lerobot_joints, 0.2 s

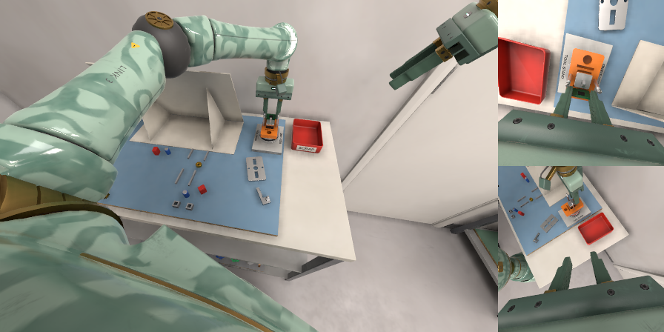R joints 118 11 -95 40 -85 106 -92, 632 -54 302, -1 50 -87, 100 1 0, 36. L joints 111 23 -115 57 139 -95 78, 633 225 112, -1 0 -100, -35 94 0, 31. Torso joints 288. Base. Head 30 52. Camera 152 38 466, 53 31 -79, 50 -86 0
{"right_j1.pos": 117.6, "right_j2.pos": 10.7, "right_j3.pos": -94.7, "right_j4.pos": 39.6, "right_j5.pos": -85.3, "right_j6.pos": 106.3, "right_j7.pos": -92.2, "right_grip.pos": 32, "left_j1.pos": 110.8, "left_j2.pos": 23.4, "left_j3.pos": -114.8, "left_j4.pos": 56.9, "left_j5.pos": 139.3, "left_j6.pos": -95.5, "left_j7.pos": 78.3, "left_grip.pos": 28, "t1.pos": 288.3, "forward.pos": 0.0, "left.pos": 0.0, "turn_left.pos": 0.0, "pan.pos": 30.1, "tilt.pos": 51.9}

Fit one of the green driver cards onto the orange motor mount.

{"right_j1.pos": 117.5, "right_j2.pos": 10.7, "right_j3.pos": -94.7, "right_j4.pos": 39.5, "right_j5.pos": -85.3, "right_j6.pos": 106.3, "right_j7.pos": -92.3, "right_grip.pos": 32, "left_j1.pos": 110.3, "left_j2.pos": 23.5, "left_j3.pos": -114.7, "left_j4.pos": 57.1, "left_j5.pos": 138.6, "left_j6.pos": -94.7, "left_j7.pos": 78.1, "left_grip.pos": 19, "t1.pos": 288.4, "forward.pos": 0.0, "left.pos": -0.2, "turn_left.pos": 0.0, "pan.pos": 30.1, "tilt.pos": 51.9}
